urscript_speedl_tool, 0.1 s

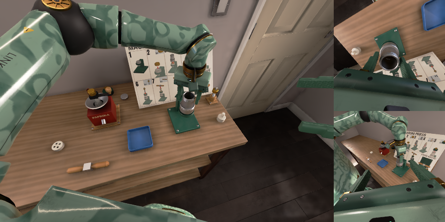R 276 198 178, -83 34 44, 44 -9 89, 110. L 83 377 361, 1 100 1, -93 0 36, 57. Base. Camera 1381, 0 78 62, 100 0 0

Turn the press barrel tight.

speedl(in_tool([0.000, 0.000, 0.000, 0.00, 0.00, 0.00]), a=5) # right
rq_move(0) # right
speedl(in_tool([0.009, -0.002, -0.001, 0.00, -0.03, -2.01]), a=5) # left
rq_move(123) # left
set_base([0.000, 0.000, 0.00])
